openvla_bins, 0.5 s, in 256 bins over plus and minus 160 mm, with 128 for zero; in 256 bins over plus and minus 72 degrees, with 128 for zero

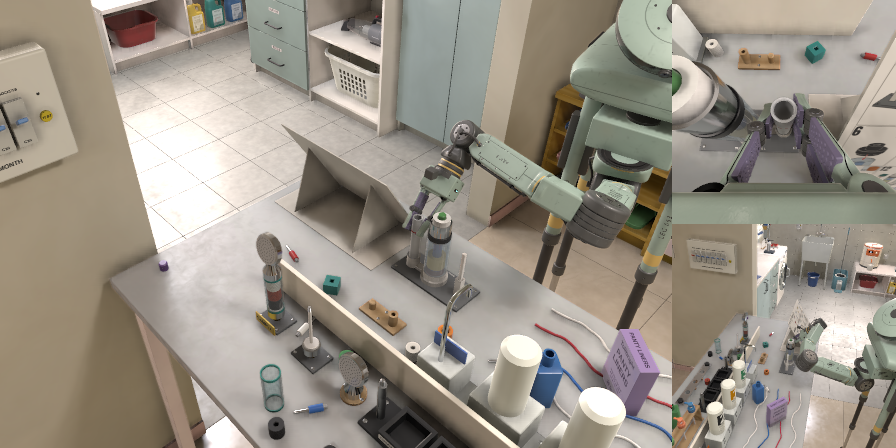R 196 6 1454, -49 86 10, -69 -46 56, 23. Base. Camera 1944, -1 -77 -64

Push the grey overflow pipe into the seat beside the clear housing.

129 122 123 128 128 128 74 128 128 128
